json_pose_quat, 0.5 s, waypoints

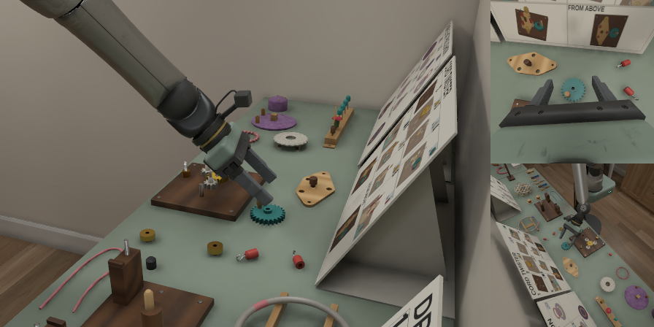R 406 -524 843, 16 -69 -71, -97 -23 0, 77. Camera -370 -765 1260, 85 31 -42, 34 -94 0
{"arm": {"position": [0.406, -0.524, 0.843], "rotation": [0.237, 0.723, -0.575, 0.301], "gripper": 0.077}}

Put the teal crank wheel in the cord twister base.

{"arm": {"position": [0.408, -0.525, 0.797]}}
